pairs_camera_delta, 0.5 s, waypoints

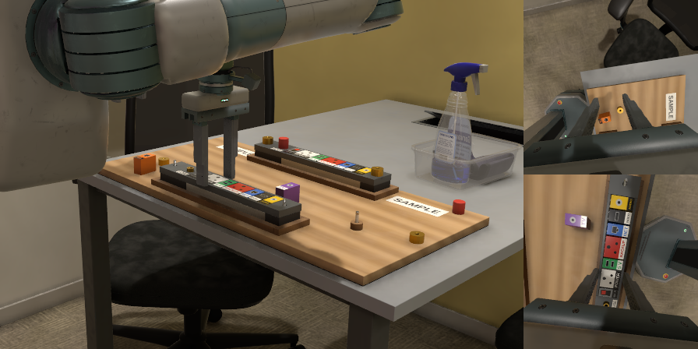R -88 2 1397, -2 95 30, -72 20 -67, 57. L -299 -179 1627, -2 95 30, 72 -20 67, 56. Camera 497, 2 -95 -30

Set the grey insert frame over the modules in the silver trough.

R: position x=+1 y=-1 z=+0 rotation rx=-0.1 ry=+0.0 rz=+0.1 grip=+12 | L: position x=+0 y=+0 z=+0 rotation rx=+0.1 ry=+0.0 rz=+0.1
